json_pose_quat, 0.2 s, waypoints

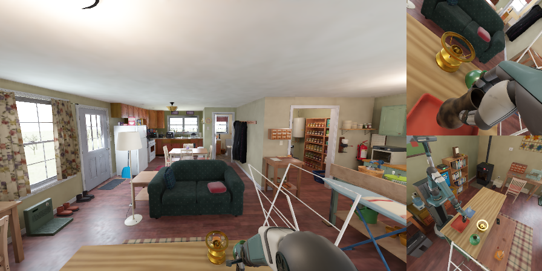R 566 -68 183, 2 2 -100, 98 -20 2, 30, tips 15 24 124, 21 69 126, 4 68 125. Camera 31 163 851, 99 -11 -10, -11 -99 0
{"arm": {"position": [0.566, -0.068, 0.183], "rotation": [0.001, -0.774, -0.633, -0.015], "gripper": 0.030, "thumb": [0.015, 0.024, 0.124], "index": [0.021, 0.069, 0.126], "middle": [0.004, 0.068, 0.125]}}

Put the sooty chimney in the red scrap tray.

{"arm": {"position": [0.542, -0.075, 0.144], "rotation": [0.001, -0.782, -0.623, -0.015], "gripper": 0.015, "thumb": [0.017, 0.042, 0.119], "index": [0.021, 0.055, 0.122], "middle": [0.004, 0.064, 0.124]}}
